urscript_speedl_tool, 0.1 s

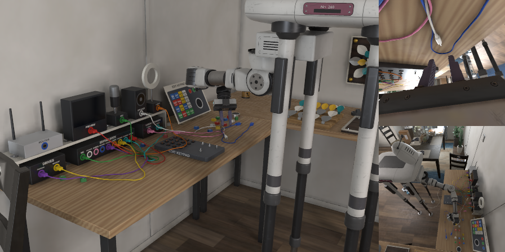R 187 588 1912, 7 82 -58, 99 0 11, 29. Base. Camera 665, 0 30 95, 100 -1 0

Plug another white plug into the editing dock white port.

speedl(in_tool([0.006, 0.009, 0.096, -0.14, -0.01, -0.19]), a=5)
rq_move(195)
set_base([0.000, 0.000, 0.00])
